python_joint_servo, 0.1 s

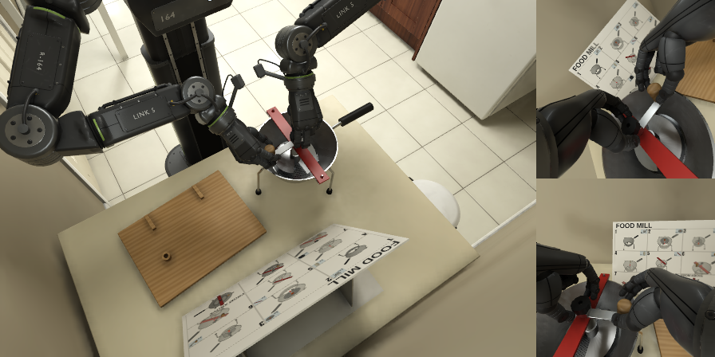R joints 68 42 -95 128 13 -64 132, 460 -7 183, 16 65 -75, 97 -24 0, 29, tips 13 19 104, 20 60 106, 5 60 105, -9 34 55, -18 33 50. L joints 92 40 -109 126 43 -65 82, 459 63 183, 0 0 -100, -95 32 0, 29, tips 13 -18 105, 21 -61 106, 5 -60 105, -8 -35 51, -19 -34 46. Torso joints 801. Base. Camera 827 -235 857, -41 24 -88, 53 85 -1
right.servo_j([1.183, 0.736, -1.659, 2.243, 0.232, -1.109, 2.296])
right.gripper.move(0.029)
right.move_thumb(0.013, 0.019, 0.104)
right.move_index(0.020, 0.060, 0.106)
right.move_middle(0.005, 0.060, 0.105)
right.move_ring(-0.009, 0.034, 0.055)
right.move_little(-0.018, 0.033, 0.050)
left.servo_j([1.613, 0.691, -1.905, 2.192, 0.749, -1.129, 1.432])
left.gripper.move(0.029)
left.move_thumb(0.013, -0.018, 0.105)
left.move_index(0.021, -0.061, 0.106)
left.move_middle(0.005, -0.060, 0.105)
left.move_ring(-0.008, -0.035, 0.051)
left.move_little(-0.019, -0.034, 0.046)
torso.move(0.801)
base.move(0.000, 0.000, 0.000)

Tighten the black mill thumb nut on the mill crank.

right.servo_j([1.183, 0.735, -1.659, 2.242, 0.230, -1.109, 2.297])
left.servo_j([1.612, 0.681, -1.904, 2.193, 0.745, -1.155, 1.461])
left.move_index(0.020, -0.061, 0.106)
left.move_ring(-0.008, -0.035, 0.052)
left.move_little(-0.018, -0.034, 0.046)
